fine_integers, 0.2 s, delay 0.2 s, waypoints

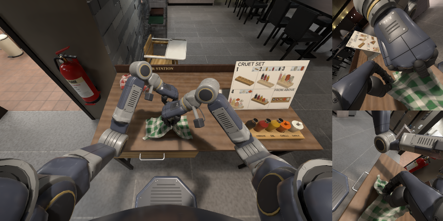R 376 -20 969, 0 0 -100, 7 100 0, 0, tips 14 37 124, 22 50 125, 6 51 126, -10 43 56, -22 42 51. L 483 -19 966, 0 0 -100, -7 100 0, 0, tips 12 -37 124, 24 -48 125, 8 -52 124, -11 -43 56, -22 -41 51. Base. Head 0 54. Camera 107 -1 1451, 58 0 -81, 0 -100 0
37568,-1970,96868,1144,31378,31,0,1361,3681,12444,2208,5017,12490,561,5081,12561,-1008,4263,5568,-2187,4192,5094,48283,-1869,96634,-1123,31382,27,0,1164,-3665,12434,2425,-4781,12495,813,-5177,12449,-1056,-4253,5605,-2195,-4143,5110,0,0,0,0,9492

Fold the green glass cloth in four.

37564,-2675,101019,1233,31348,-8,0,1913,7279,10649,1911,3431,11736,468,3355,11512,-1059,4237,5582,-2152,4190,5100,48544,-2608,100941,-1232,31380,-20,0,1913,-7338,10620,1748,-3064,11617,465,-3748,11573,-1078,-4278,5569,-2128,-4064,5144,78,11,3,0,9489
